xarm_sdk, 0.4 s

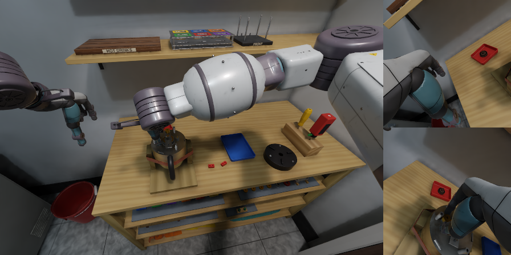R 625 44 200, 4 0 -100, 100 1 4, 10, tips 21 37 154, 24 79 155, 9 55 92. L 637 272 279, 0 0 -100, -100 0 0, 72, tips 22 5 153, 21 -120 154, 8 -54 93. Base. Head -10 42. Camera 203 -14 619, 73 -13 -67, -17 -99 0
right.set_servo_cartesian([625.4, 44.3, 199.7, 177.6, 0.0, 90.3])
right.set_gripper_position(72)
right.move_thumb(21.3, 36.5, 153.6)
right.move_index(23.7, 79.3, 154.9)
right.move_middle(8.9, 54.7, 92.4)
left.set_servo_cartesian([637.3, 272.0, 279.4, -179.8, 0.0, -89.8])
left.set_gripper_position(511)
left.move_thumb(21.7, 4.6, 153.2)
left.move_index(21.2, -120.4, 154.1)
left.move_middle(8.4, -54.4, 92.8)
base.move(0.0, 0.0, 0.0)
head.move(-9.9, 42.1)

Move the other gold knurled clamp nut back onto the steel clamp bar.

right.set_servo_cartesian([625.4, 44.2, 200.6, 177.6, 0.0, 90.3])
right.set_gripper_position(28)
right.move_thumb(21.3, 42.0, 153.6)
right.move_index(23.7, 75.3, 154.9)
right.move_middle(8.9, 54.7, 92.6)
left.set_servo_cartesian([637.3, 271.9, 279.4, -179.8, 0.0, -89.8])
left.set_gripper_position(510)
left.move_thumb(21.7, 4.5, 153.2)
left.move_middle(8.4, -54.0, 92.5)
base.move(0.1, 0.1, 0.0)
head.move(-10.1, 42.1)
